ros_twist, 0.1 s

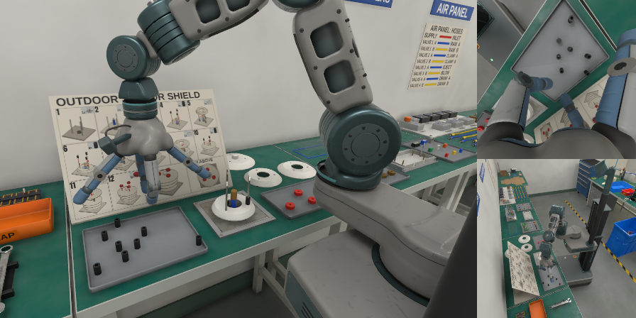R 397 378 111, -1 -1 -100, 99 14 -1, 26, tips 0 -22 157, 124 0 138, 0 23 157, -124 0 138. Base. Camera -136 396 411, 85 -34 -40, -35 -94 5

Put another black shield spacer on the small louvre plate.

twist: {linear: {x: -0.004, y: 0.040, z: -0.180}, angular: {x: -0.02, y: 0.04, z: 0.12}}
gripper: {position: 0.027}
thumb: {thumb_x: 0.000, thumb_y: 0.000, thumb_z: 0.000}
index: {index_x: 0.000, index_y: 0.000, index_z: 0.000}
middle: {middle_x: 0.000, middle_y: 0.000, middle_z: 0.000}
ring: {ring_x: 0.000, ring_y: 0.000, ring_z: 0.000}
cmd_vel: {linear: {x: 0.000, y: 0.000}, angular: {z: 0.00}}
